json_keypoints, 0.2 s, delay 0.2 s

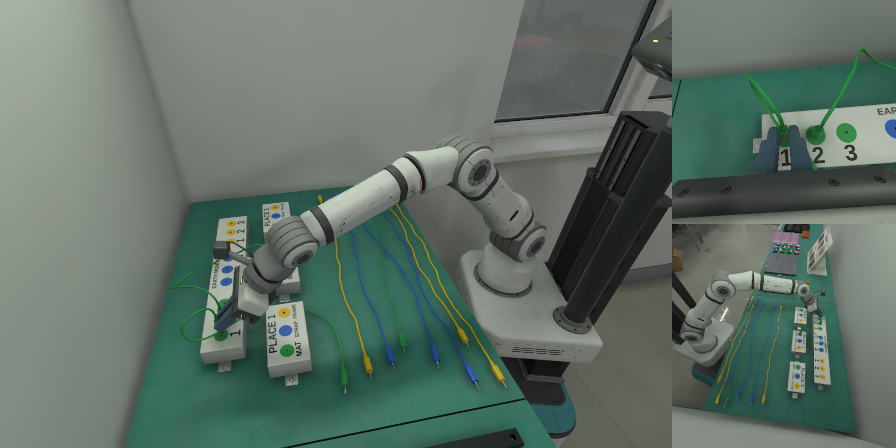R 738 406 882, 63 18 -75, 28 -96 0, 11. Base. Camera 471 822 1424, 9 -81 -59, -99 -10 -1
{"arm": {"points": [662.0, 383.4, 972.3, 733.7, 420.5, 882.2, 742.4, 390.7, 882.2]}, "base": [0.0, 0.0, 0.000]}

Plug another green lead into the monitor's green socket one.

{"arm": {"points": [661.6, 383.4, 947.8, 734.8, 415.1, 857.5, 740.4, 395.9, 857.5]}}
